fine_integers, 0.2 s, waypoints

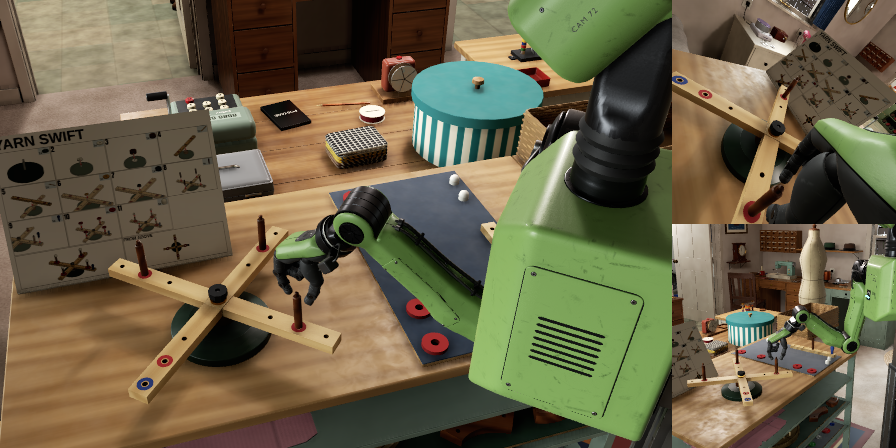R 463 -198 152, 2 -1 -100, 99 -16 2, 15, tips 15 26 124, 15 67 125, 6 44 72, -10 40 65. Base. Camera 46 561 947, 33 -72 -60, -91 -42 1
46324,-19750,15199,23758,20264,143,1455,1507,2619,12411,1529,6742,12509,644,4406,7177,-1003,4043,6541,0,0,0

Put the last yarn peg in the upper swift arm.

46497,-20716,17309,24194,19756,-3,1650,1515,2472,12408,1517,6881,12474,643,4398,7344,-1001,4044,6549,0,0,1
